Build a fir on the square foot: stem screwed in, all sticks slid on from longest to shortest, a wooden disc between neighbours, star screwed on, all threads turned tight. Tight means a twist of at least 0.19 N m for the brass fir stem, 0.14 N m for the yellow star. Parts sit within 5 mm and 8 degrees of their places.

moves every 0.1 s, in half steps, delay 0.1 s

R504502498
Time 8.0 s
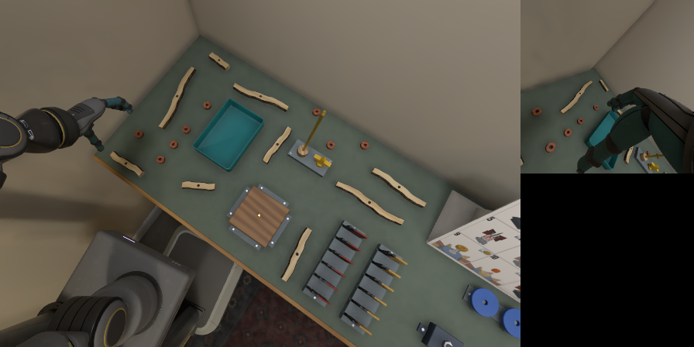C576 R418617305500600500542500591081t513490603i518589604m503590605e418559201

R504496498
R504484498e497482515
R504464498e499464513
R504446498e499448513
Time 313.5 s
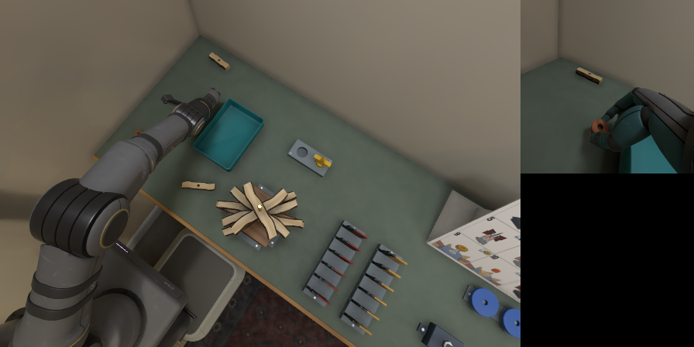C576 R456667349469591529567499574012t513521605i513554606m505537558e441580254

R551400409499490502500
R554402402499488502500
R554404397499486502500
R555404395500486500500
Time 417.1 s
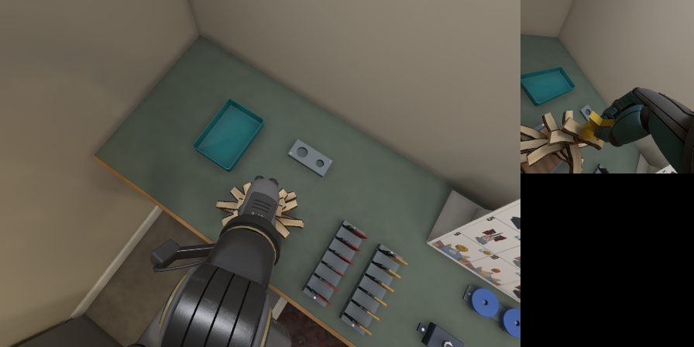C576 R497593262499600499548501588007t513530604i517549605m503549606e466546161

R508504498499664497500e466494619
R508504495500656496500
R507502493502644497500e512492622
R505500492501620498500e515498610
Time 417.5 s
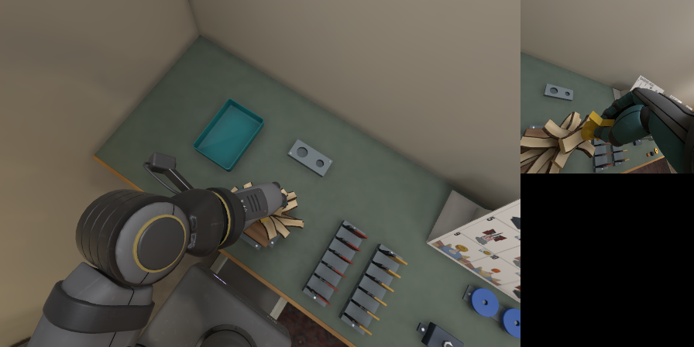C576 R497593262499600499598501520007t513530604i517549605m503549606e458546176

R504500493500596500500e509506594
R504502493500562500500
R503502495
hold
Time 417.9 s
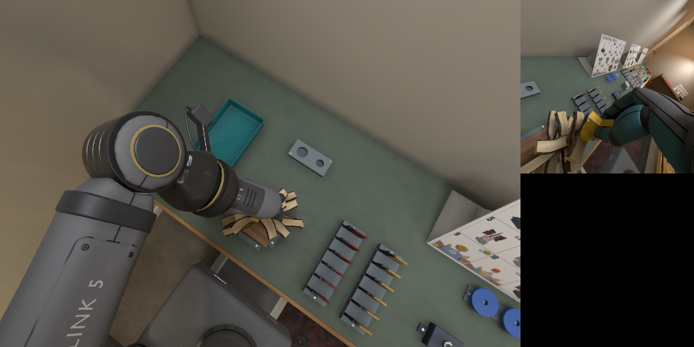C576 R498593262500600500593500464007t513530604i517549605m503549606e461545189

hold
hold
hold
R503488492502480501500t501515495i500492497m501493497
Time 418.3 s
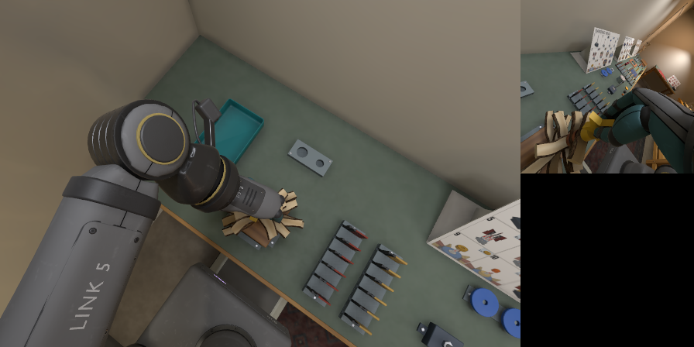C576 R498593262500600500591500459007t513530604i517549605m503549606e461546191

R503478492500456500500t500505498i500497499m500498499e500494467
R504474493500424500500t500499500i500501500m500501500e493496441
R503476495500400500500t500499500i500501500e480502423
R502486497500376500500t500499500i500501500m500503500e477508407
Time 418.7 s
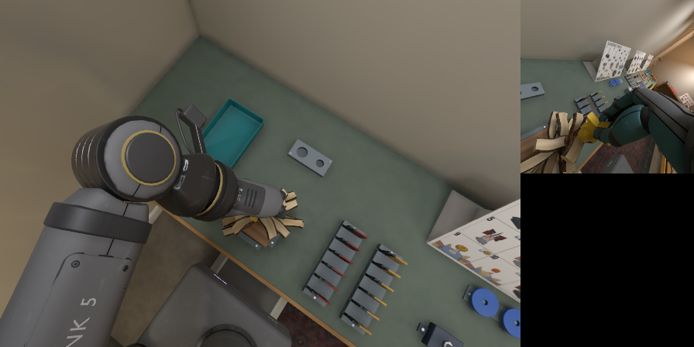C576 R498590262500600500598500482010t513527605i517551605m503549606e462545186

R502494497500358500500t500498500i500502500m500503500e491510399
R505498496500346500500t500495500i500505500m500507500
R505500496502342501500t500491500i500508500m500509500
R505500496503340499500t500493500i501507500
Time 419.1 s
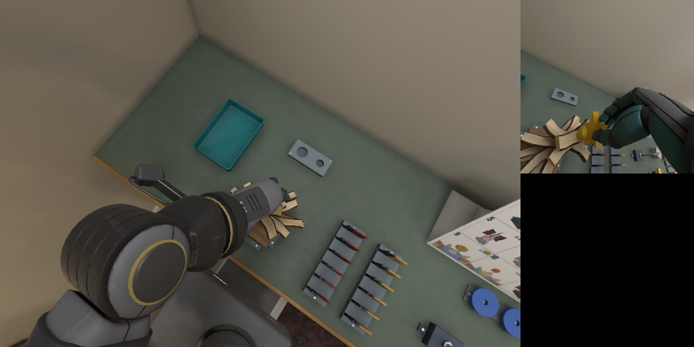C576 R497589262499600499584501554017t513524605i517554605m503554606e459546170

R507502497503340499500
R508502498501340498500
R507504500501340498500
R509506501501340498500
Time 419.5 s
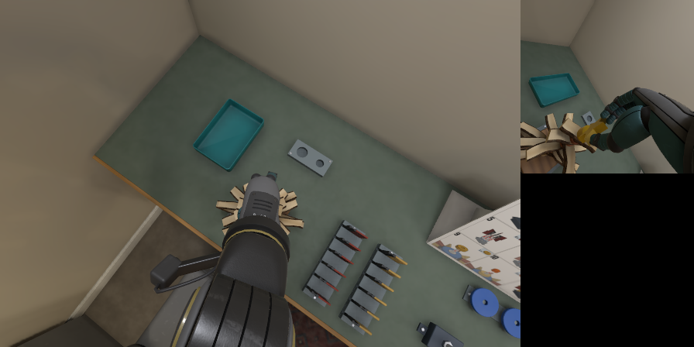C576 R497588261499600499515501599028t513519605i518559605m503560606e471545159

R507508500503342499500
R507514500503350499500
R506520502502362501500
R506522502502384501500
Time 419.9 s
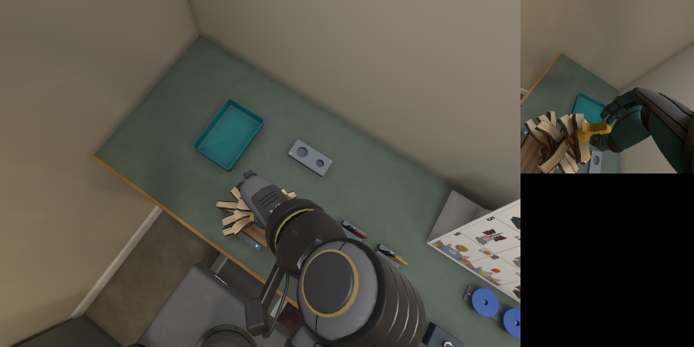C576 R497589261501600500438501579029t513519605i518560605m503560606e483542168

R506524502501406503500t500504500i500497500m500496500
R506518499501440503500t500507500i500495500m500494500
R506514499500466500500i500495500
R504508498500486500500t500506500i500495500m500494500
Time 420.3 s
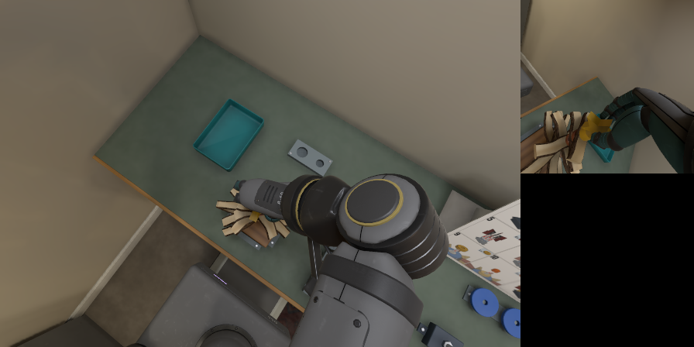C576 R497592262500600500409500541021t513523605i518556605m503556606e486541184

Rt500505500i500495500m500494500
R503504499t500505500i500495500m500494500
Rt500506500i500494500m500494500
Rt500502500i500494500m500499499
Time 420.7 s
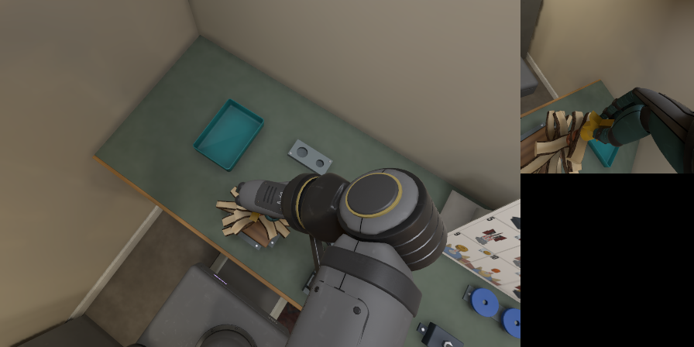C576 R497593261500600500407500537010t513528605i518551606m503550606e486542185

R504504500500504500500t500506498i500497499m500497498
R504504500500522500500t501514495i499493497m501495497
R504504500500544500500t502521491i499489494m501492496
R504502500500574500500t502521491i499487494
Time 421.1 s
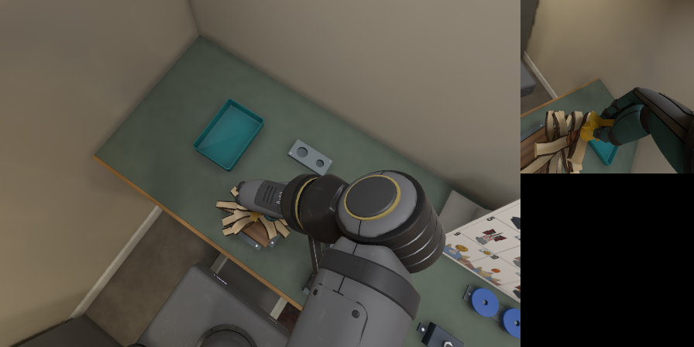C576 R497593262500600500409500542008t513529605i517549606m504550606e486542185

R504502500500600500500m500491496
R504502500500624500500
R504502500500642500500
R504502500502652501500
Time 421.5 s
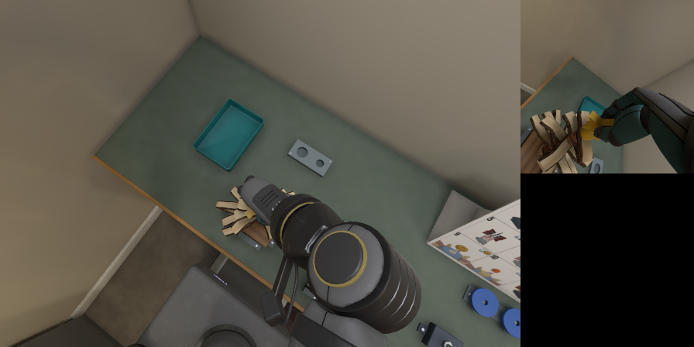C576 R497593262500600499443501582007t513530604i517549605m503549605e484542172

R504500500503658499500e415518443
R504500500503660499500
R504502500503660499500
R506502502503660499500
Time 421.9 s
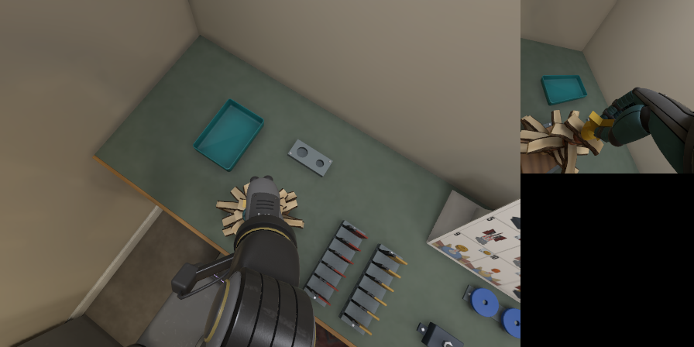C576 R497593261499600498522502598007t513530604i517549605m503549605e474545160

R506502502502660497500
R507502500500662496500e439500599
R508504498500662496500
R508504495501654498500e502488623
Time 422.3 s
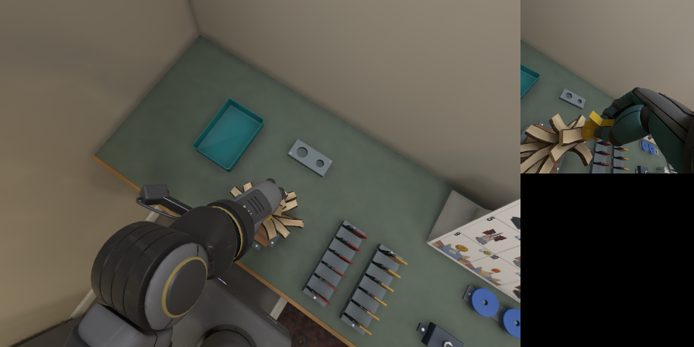C576 R497593262499600499588501548007t513530604i517549605m503549605e460546167

R507502493501640498500e523488619
R505500492503616499500
R505500492501592498500
R504500493500560500500
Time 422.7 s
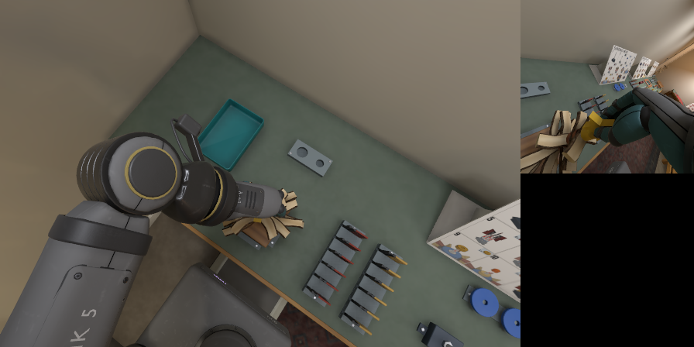C576 R497593262500600500597500478007t512530604i517549605m503549605e460545184

hold
hold
hold
hold
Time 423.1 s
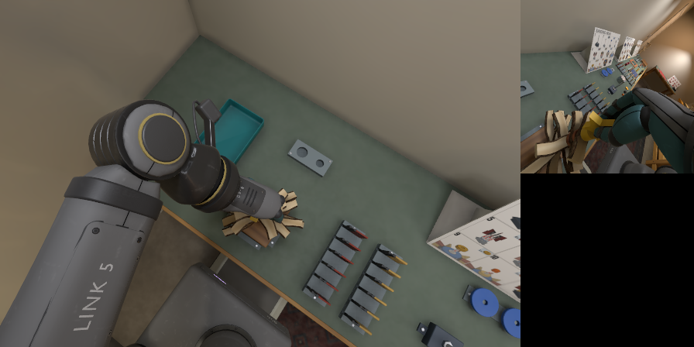C576 R498593262500600499591500459007t512530604i517549605m503549605e462545191

hold
R503488492503480499500t502516494i500491497m500494498
R503478492500456500500t501506498i500497499m500498499
R504476493500424500500t500499500i500501500m500501500e496496440
R503476495500398500500t499499500
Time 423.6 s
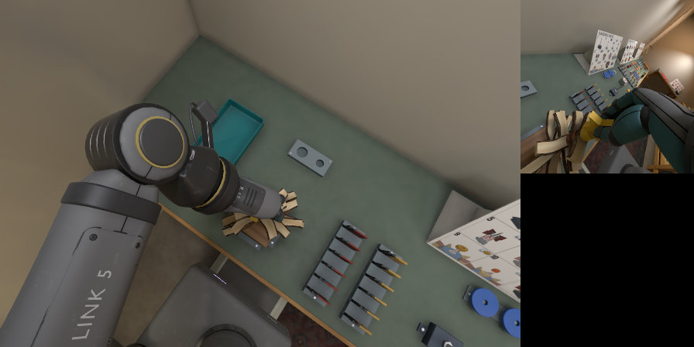C576 R498592262500600500594500466008t513530604i517550605m503549606e463544188

R502486497500374500500t499499500i500501500m500503500
R502492497502358501500t499498500i500502500m500503500
R505498496500348500500t500494500i500506500m500506500
R505500496502342501500t500490499i500508500m500508500
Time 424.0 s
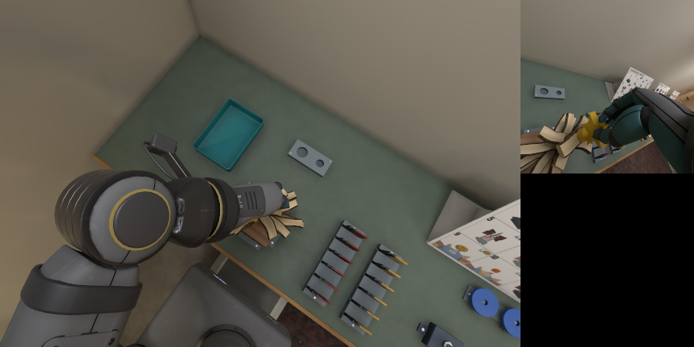C576 R497589262499600500597501525012t513527605i517551605m503551605e459545174

R505500496503340499500t500492500
R507502497503340499500t500496500
R508502498503340499500
R507504500501340498500
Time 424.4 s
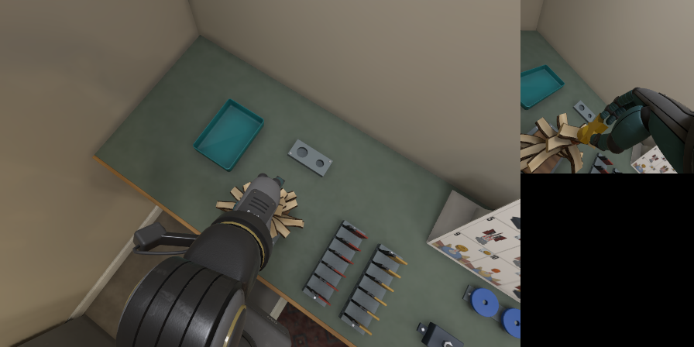C576 R496589262499600499545501589028t513519605i517559605m503559605e467546160

R509506501501338498500
R507508500503340499500e563476595
R507514500503348499500
R506518502503360502500
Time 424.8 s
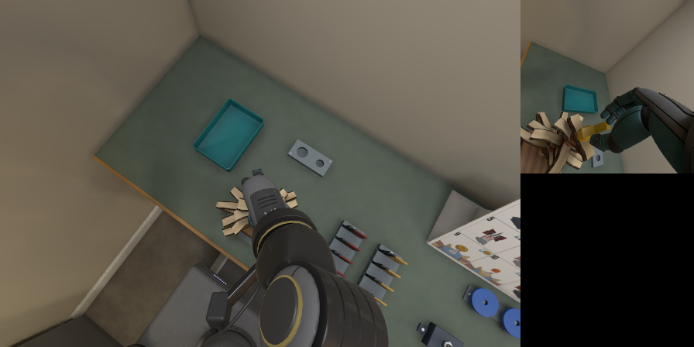C576 R497589261500600499463501593028t513519605i517559605m503559605e482543165

R506522502502382501500
R506524502501406503500t500504500i500497500m500497500
R504520500501440503500t500506500i500495500m500495500
R503514499499466502500t500506500m500495500
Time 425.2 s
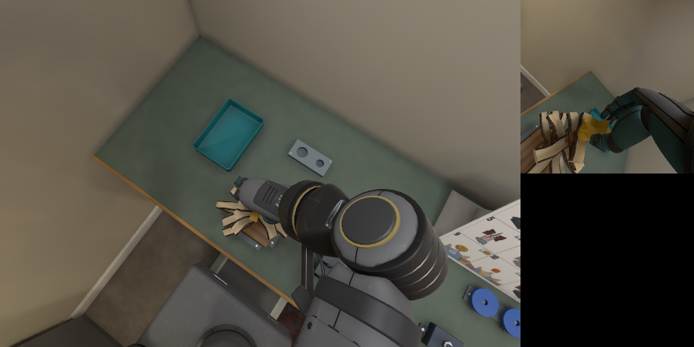C576 R497592262500600500413500549027t513519605i517559605m503559605e485541182

R504508498500486500500t500505500i500495500m500495500
Rt500505500i500495500m500495500
Rt500505500i500495500m500494500
Rt500505500i500495500m500494500
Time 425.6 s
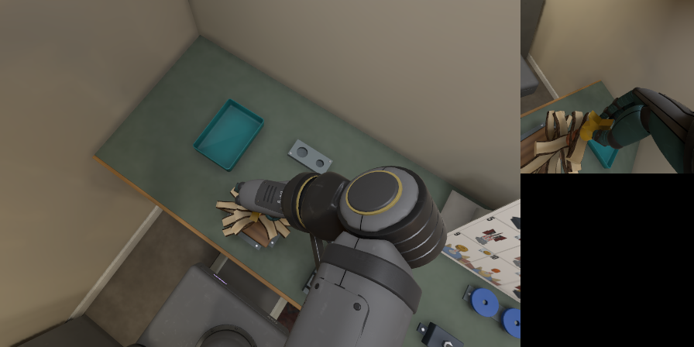C576 R497593261500600500407500536014t513526605i517553605m503553605e486541186

Rt500505500i500495500m500494500
R504504500500504500500t500506498i500496499m501498499
R504504500500520500500t502518493i500490495m501495496
R504504500500544500500t503527487i499483492m501491495
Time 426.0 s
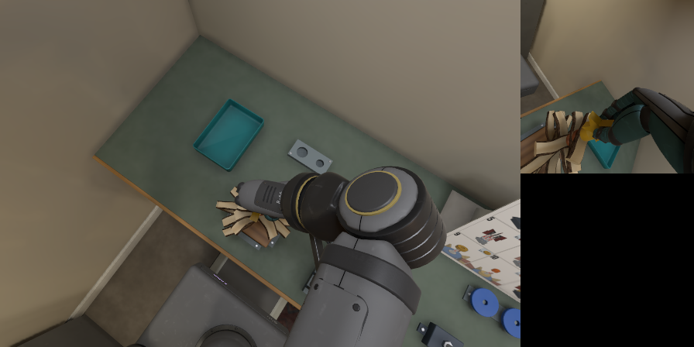C576 R497593261500600500407500536009t513528605i517549606m503549607e486541186

R504502500500574500500t503528486i499482492m500490495
R503502499500600500500t504528486i499482492m500489495
R504502500499624502500
R504502500500640500500
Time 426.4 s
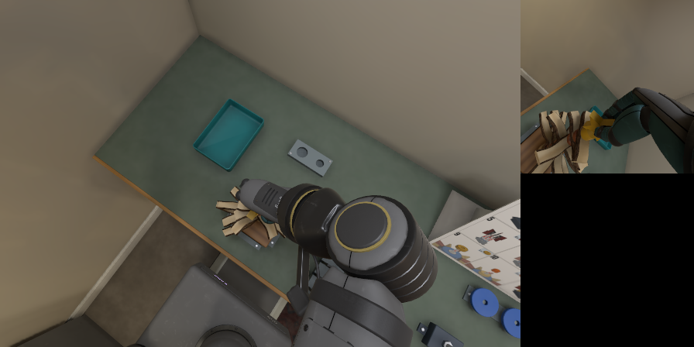C576 R497593261500600500423500563006t513531604i516549605m503549605e485541177

R504502500502650501500
R504502500503656499500
R504502500503658499500
R504502500503656499500
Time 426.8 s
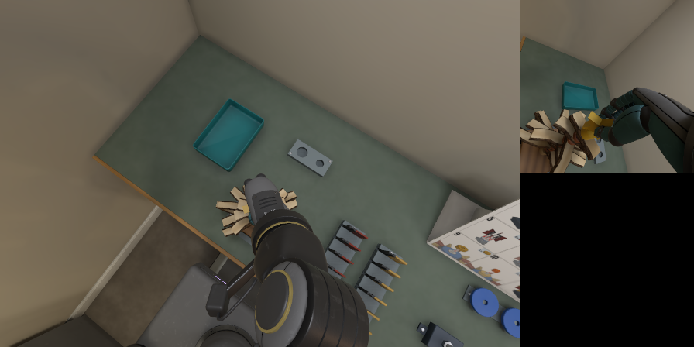C576 R497593262500600498488502599006t513530604i520548605m503550605e478544162

R504502500503648499500
R506502502502638497500e413510558
R507502500502616497500t507528486m501486493
R507502500501594498500
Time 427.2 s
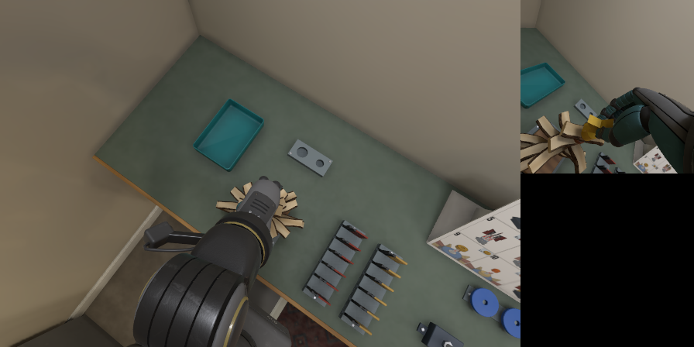C576 R497593262499600500562501578006t509530604i520546605m503552606e463546163

R507502497500562500500t511528486i497487493m500484492
R507502497500534500500
Rt514529486i497489494m500483492
hold
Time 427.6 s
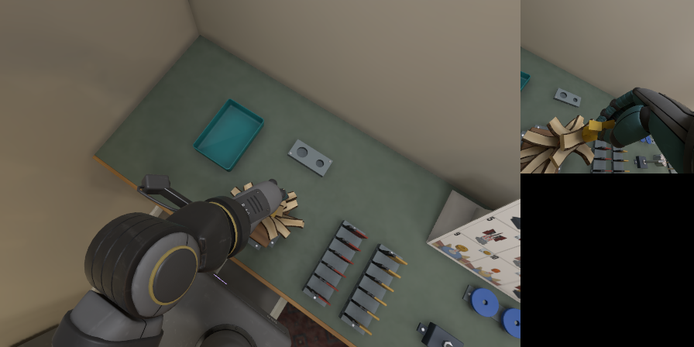C576 R497593262500600500588500547006t506530604i520543603m503553606e458547169

Rt515529485
hold
Rt512523491i499491497m499488495
R505502496500490500500t504508498i500497499m499496499
R505502496500476500500t500499500i501500500m500501500
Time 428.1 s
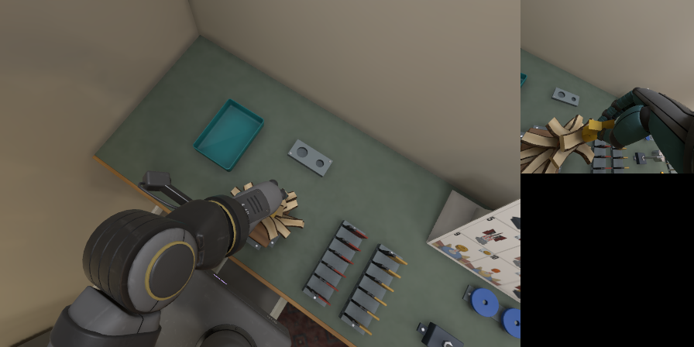C576 R497593262500600500589500546006t507530604i517545604m506552606e458547169

R503502495499458502500t500499500i500501500m500501500
R502504497499446502500t500499500i500502500m500502500
R504502498500446500500t500498500m500503500
R504502498500452500500t501493500i500505500m500505500
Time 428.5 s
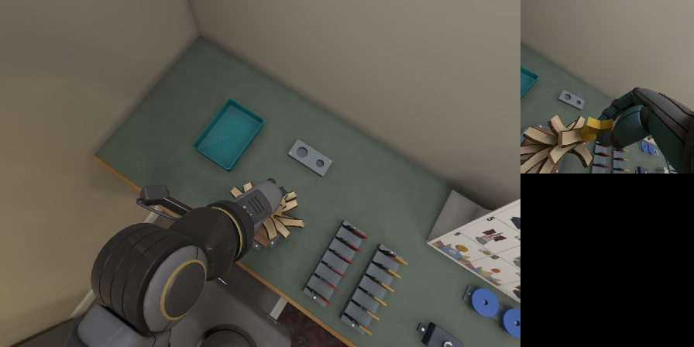C576 R497593262500600500580500560011t507528604i518548605m506554606e459547166

R504502498500468500500t503489500i500514500m499510499
Rt504485500i500522500m499513499
Rt504485500m499514499e521492501
Rt503490500i500510500m499508499e535488501
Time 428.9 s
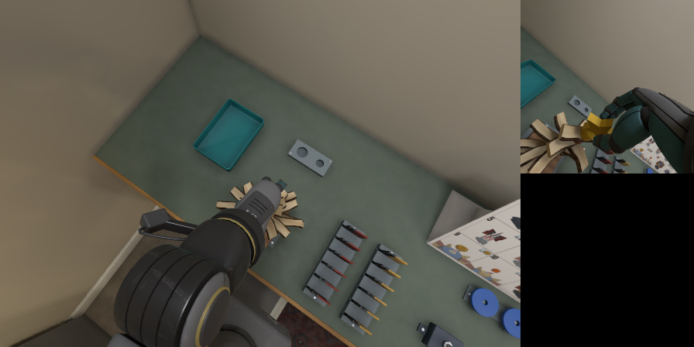C576 R497593262500600500566500575031t509518604i518560605m505563606e462547163

Rm499504500e550486499
Re555486500
Rt501499500e558488502
Re556490505
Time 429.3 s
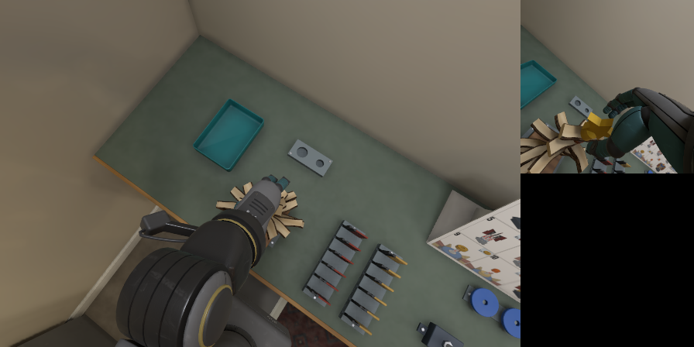C576 R497593262500600500565500576050t512508604i518570605m504571605e468545161

Re557492508
Re556492510
Ri500501500e553492513
R504490500t500495500i500505500m500504500
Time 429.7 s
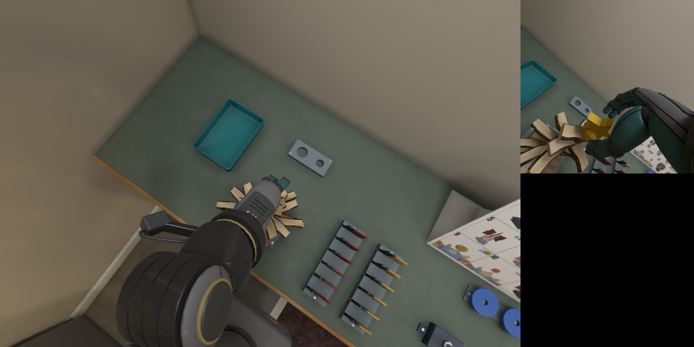C576 R497593262500600500565500576050t513508604i518570605m504571605e477545159

R504474500
R503450495m500504500e513496513
R503428485e510498506
R496420462
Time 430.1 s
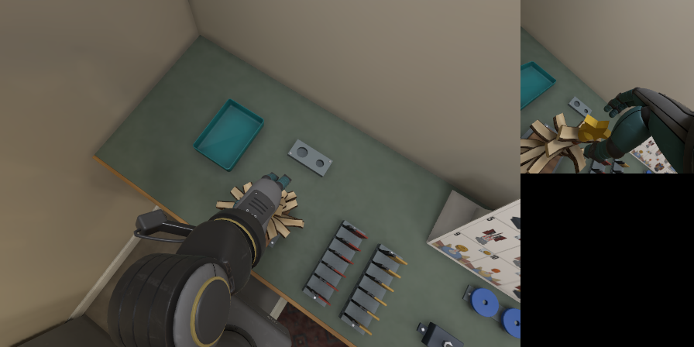C576 R497590262500600500565500576059t512504604i518575605m504575605e482544159

R491422432
R483432408
R480440394
R481450397
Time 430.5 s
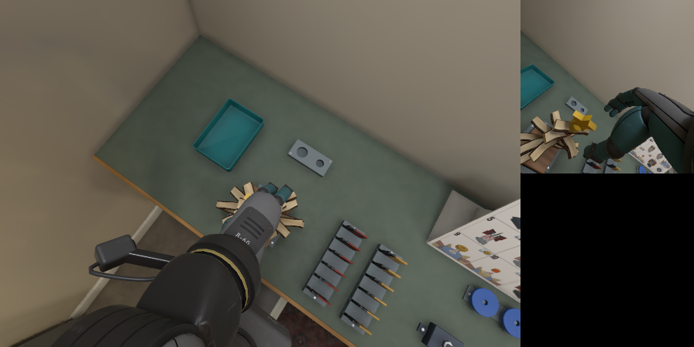C576 R495578254500600501565500576060t512503604i518575605m504576605e483547152

R484458406
R488468426e507520471
R491478447e511510486
R497488467e513502499
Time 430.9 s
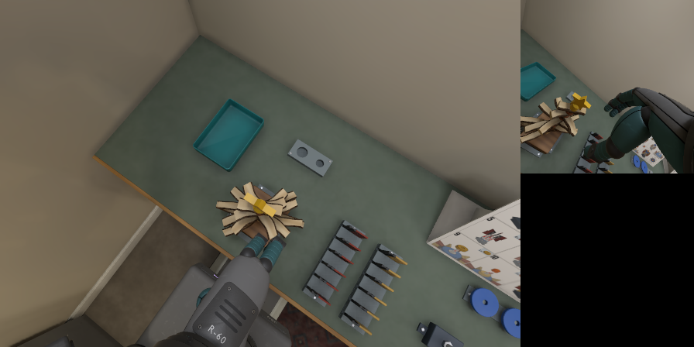C576 R492570239500600501565499576060t512503604i518575605m504576605e483553142

hold
hold
hold
hold
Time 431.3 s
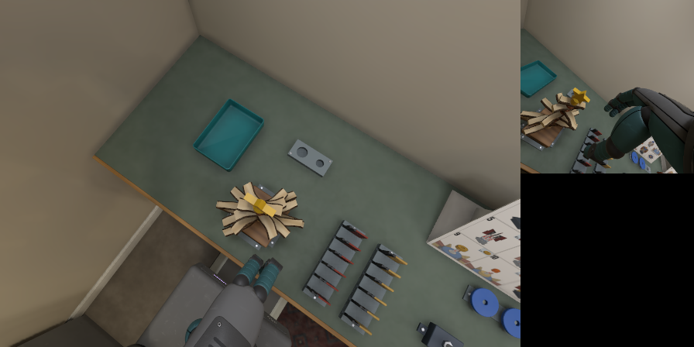C576 R491568235500600500565500576060t512503604i518575605m504576605e485555140

hold
hold
hold
R506502502
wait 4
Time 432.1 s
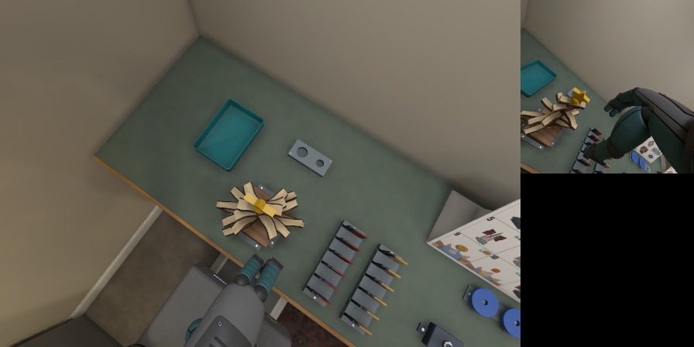C576 R491568235500600500565500576060t512503604i518575605m504576605e485555140

hold
hold
hold
hold
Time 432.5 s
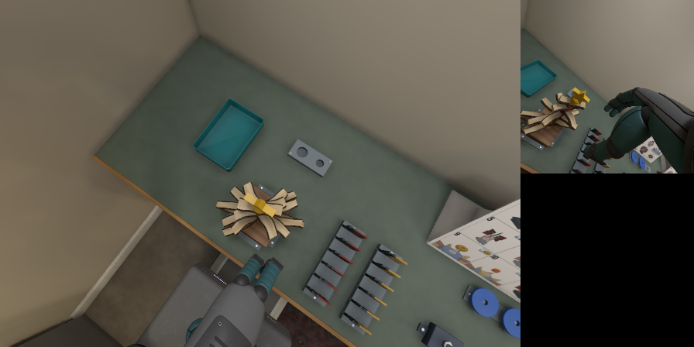C576 R491568235500600500565500576060t512503604i518575605m504576605e485555140

hold
hold
hold
hold
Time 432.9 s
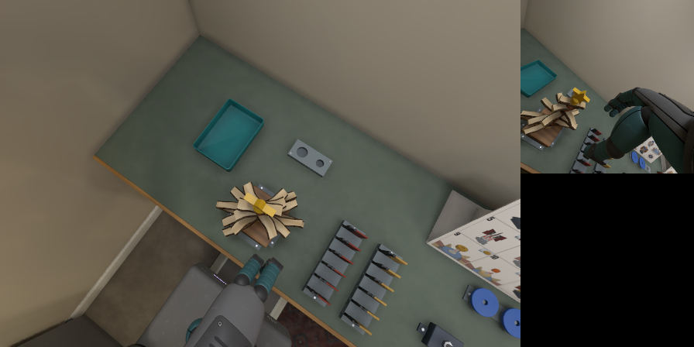C576 R491568235500600500565500576060t512503604i518575605m504576605e485555140

done
